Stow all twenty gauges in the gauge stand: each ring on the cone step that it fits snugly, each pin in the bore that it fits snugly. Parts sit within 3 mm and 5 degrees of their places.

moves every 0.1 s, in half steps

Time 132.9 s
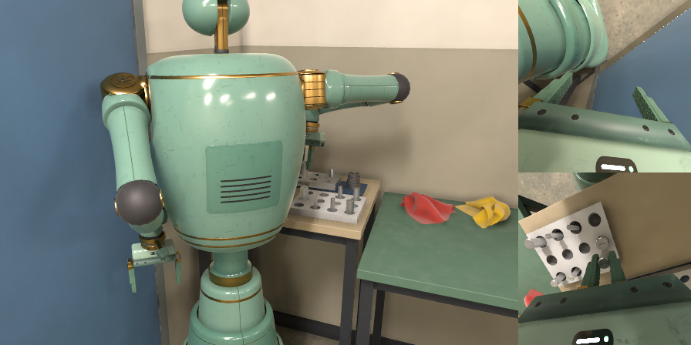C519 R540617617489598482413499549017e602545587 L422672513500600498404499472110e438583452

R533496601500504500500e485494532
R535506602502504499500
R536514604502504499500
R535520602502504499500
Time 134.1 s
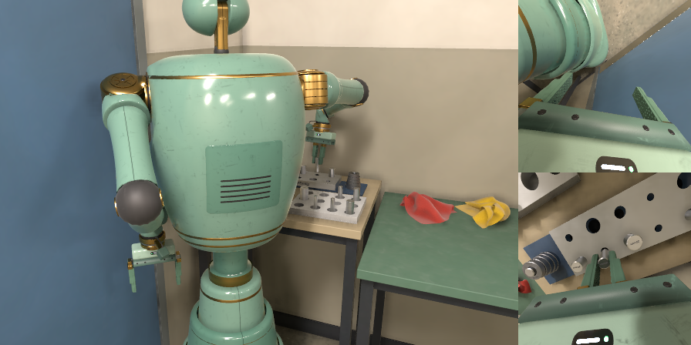C519 R557631669487598483416499555017e578552614 L422672513500600498404499472110e438583452

R499514498
hold
hold
hold
R500502500
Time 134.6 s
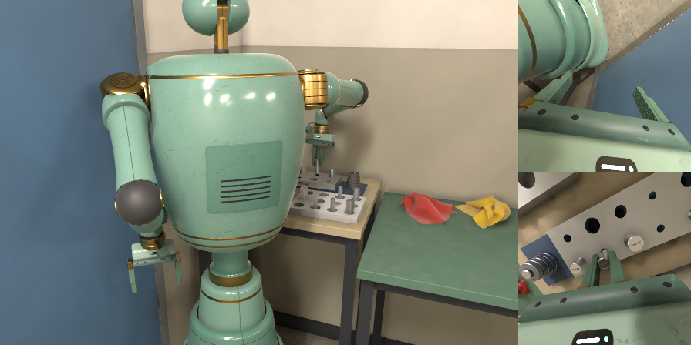C519 R557633669488598483416499555017e577552614 L422672513500600498404499472110e438583452

R502506499
R502508499
R502508499
R502506499
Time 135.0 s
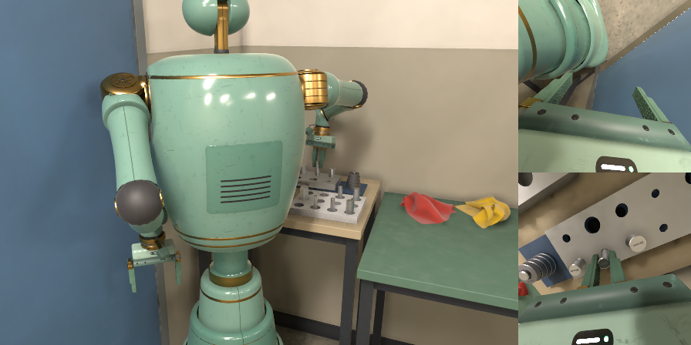C519 R558634669488598483416499555017e577553614 L422672513500600498404499472110e438583452

R502506499
R502508499
R502508499
R500510500
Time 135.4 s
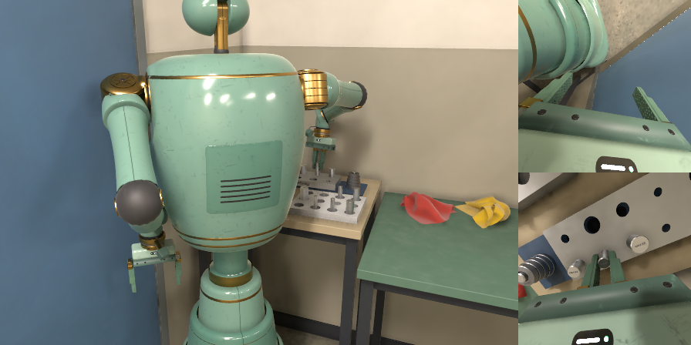C519 R558636669487598483416499554017e576554614 L422672513500600498404499472110e438583452

R500510500
R500510500
R502508499
R502508499
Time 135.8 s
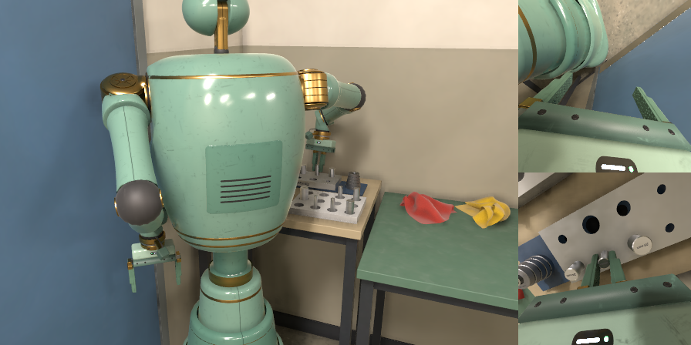C519 R558639669487598483416499555017e575556615 L422672513500600498404499472110e438583452

R503510501
R501510502
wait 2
R500500500500500500500
hold
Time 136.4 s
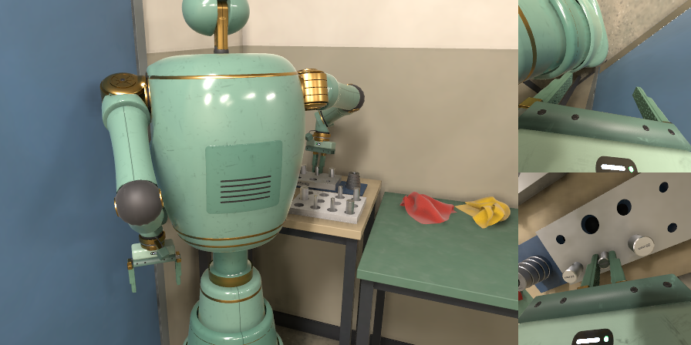C519 R558640669487598483416499555017e575557615 L422672513500600498404499472110e438583452

hold
hold
R500498500
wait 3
R500500500500500500514
R500500500500500500513
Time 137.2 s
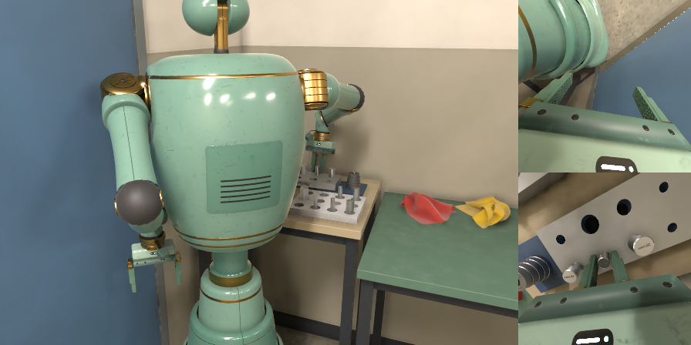C519 R558640669487598483416499555032e575557615 L422672513500600498404499472110e438583452

hold
hold
R499498498
R502486499
R502470499502500499500
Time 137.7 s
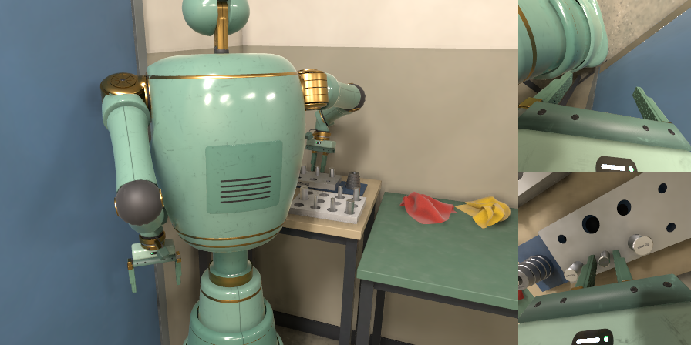C519 R558638669488598483416499555030e575556615 L422672513500600498404499472110e438583452

R501456496
R503448489
R508452466501500497500
R514462439505500496500
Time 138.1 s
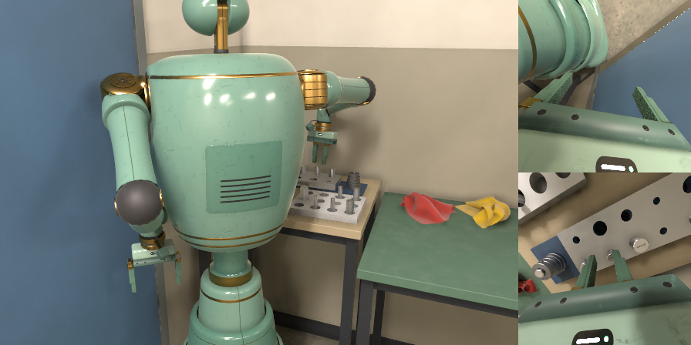C519 R559628664489598485416499554030e582550610 L422672513500600498404499472110e438583452

R520476413507500496500
R524488400507500496500
R523498398507500496500
R522504398507500496500
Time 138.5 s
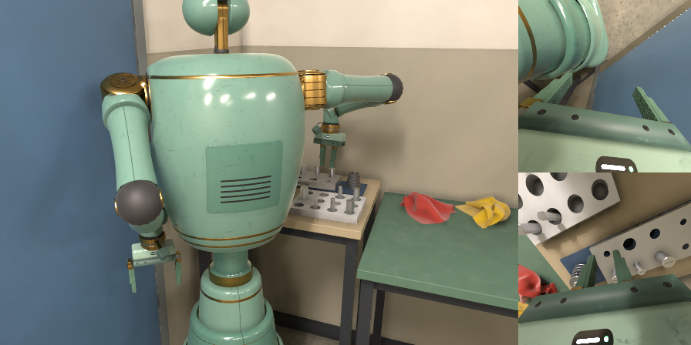C519 R564626643493599492416498554030e598546592 L422672513500600498404499472110e438583452

R523510402506500494500
R526514405506500494500
R526516405507500496500
R524516406507500496500
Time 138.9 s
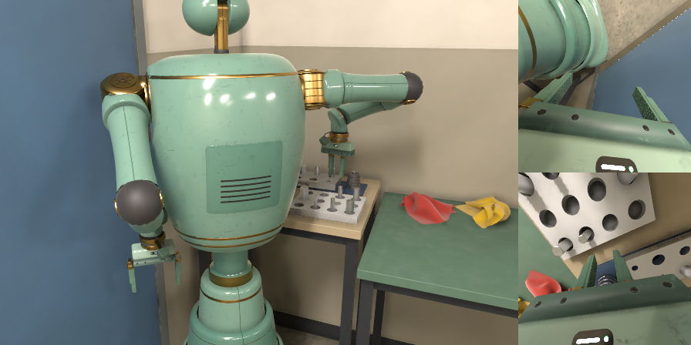C519 R570629622497600498416499554030e607543574 L422672513500600498404499472110e438583452

R518512425505500496500e517490436
R510506448503500497500e510498453
R505502475e505498475
hold
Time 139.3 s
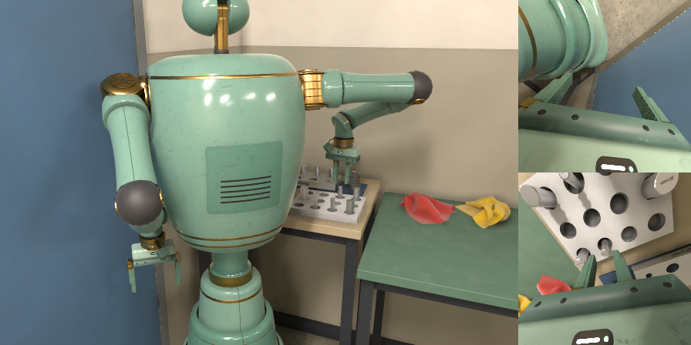C519 R572630613499600501416499554030e609541563 L422672513500600498404499472110e438583452

hold
R500500500
hold
R500512500
R500528500
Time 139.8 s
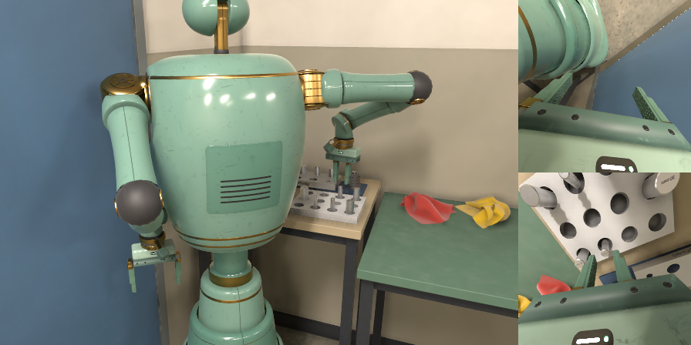C519 R572632613499600500416499554030e609541564 L422672513500600498404499472110e438583452

R500538500
R500542500
R500534500
R500520500
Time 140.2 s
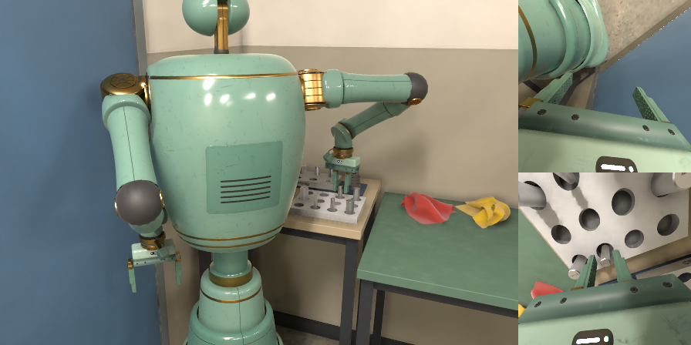C519 R572640613499600500416499554030e608543569 L422672513500600498404499472110e438583452

R500508500
hold
hold
R500500500500500500470
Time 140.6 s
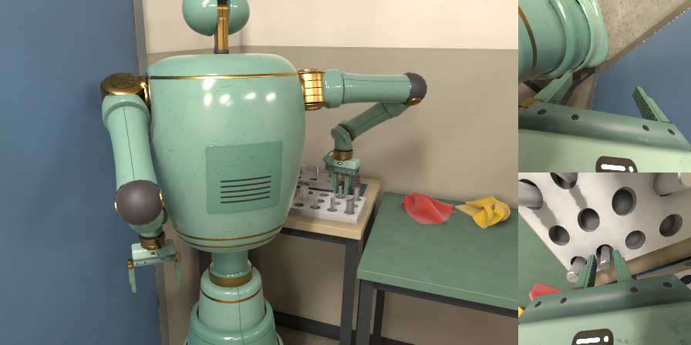C519 R572641613499600500416499554030e608543570 L422672513500600498404499472110e438583452

hold
hold
hold
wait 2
R500480500
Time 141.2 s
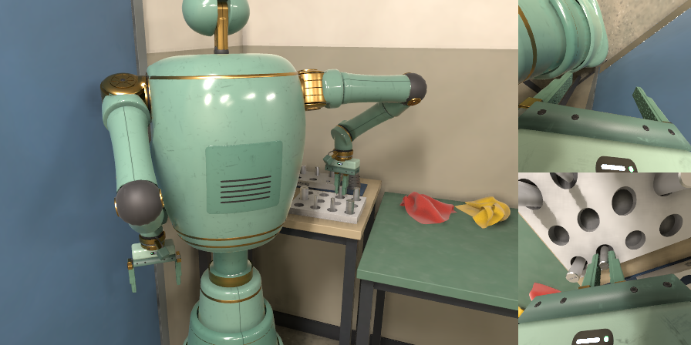C519 R572641613499600500416499554015e608543570 L422672513500600498404499472110e438583452

R498462501
R497456505
R498456513
R495462537500498500500
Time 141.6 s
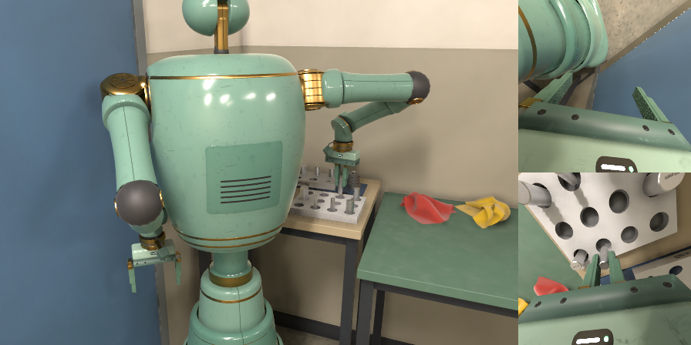C519 R571632614499600500416499554015e609541566 L422672513500600498404499472110e438583452

R489472564500494500500
R486486593500492500500
R485496608500492500500
R485500610500492500500
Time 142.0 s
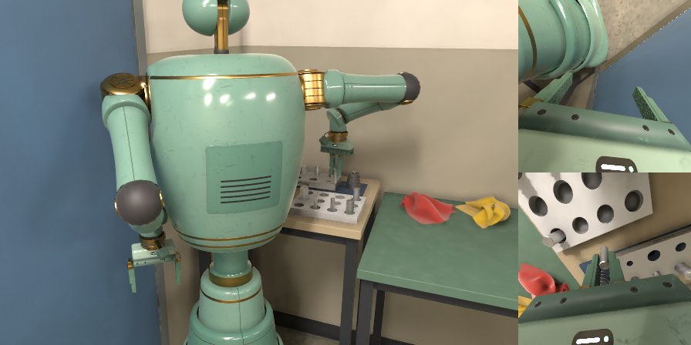C519 R569629633499600499413499550015e605544579 L422672513500600498404499472110e438583452

R485500602502492499500
R489506575502494499500e467508561
R492514547
R497518522
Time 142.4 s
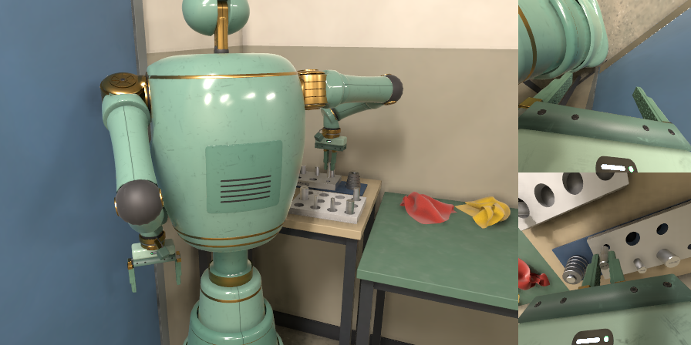C519 R566631650499600500411499546015e598547593 L422672513500600498404499472110e438583452

R497520505
R500512500502498499500
hold
R500498500500500500500
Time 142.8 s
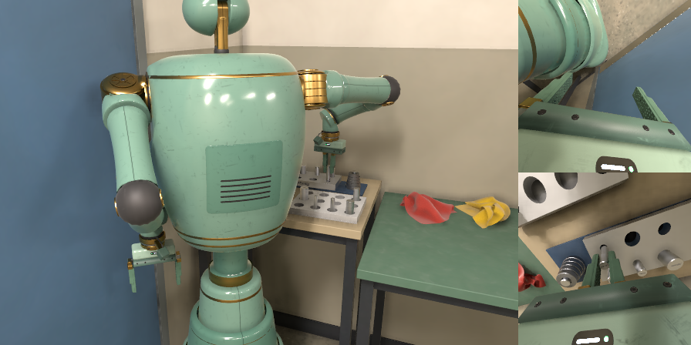C519 R566634650499600500411499546015e597548594 L422672513500600498404499472110e438583452

hold
hold
R501498497
R501500497
R501504497
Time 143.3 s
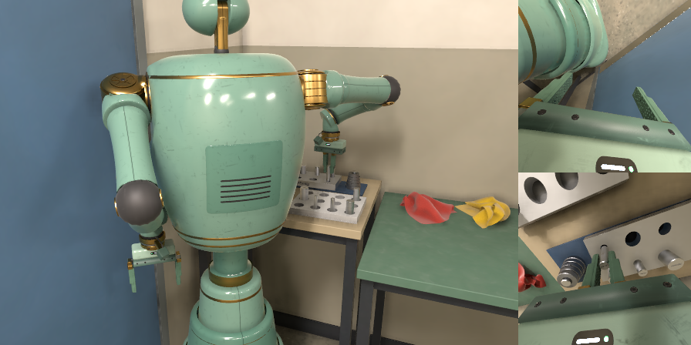C519 R566634650499600500411499546015e597548594 L422672513500600498404499472110e438583452

R502506499
R500506500
R499506498
R499506498
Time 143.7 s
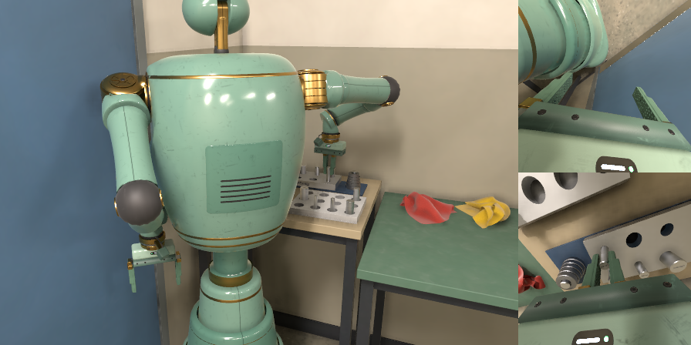C519 R567635650499600500411499546015e597548594 L422672513500600498404499472110e438583452

R500508500
R500510500
R499510498
R499508498
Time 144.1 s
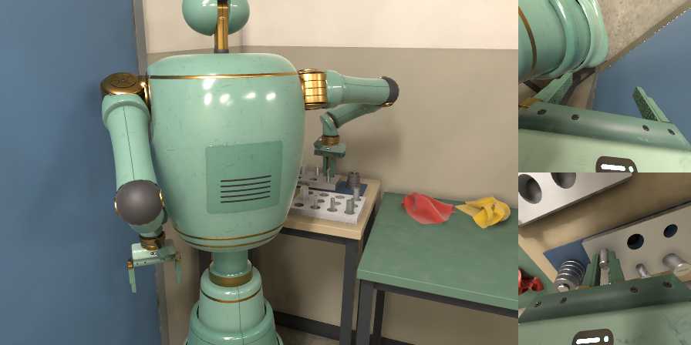C519 R566638650499600500411499546015e596549595 L422672513500600498404499472110e438583452

R499508498
R497510499
R500510500
R500508500
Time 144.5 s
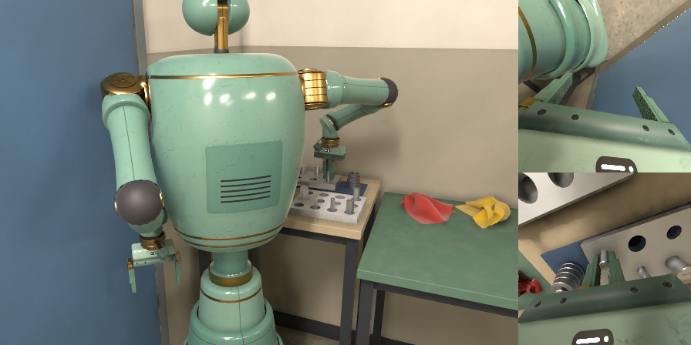C519 R566640650499600500411499546015e596549596 L422672513500600498404499472110e438583452

hold
hold
hold
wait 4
R499498498500500500514
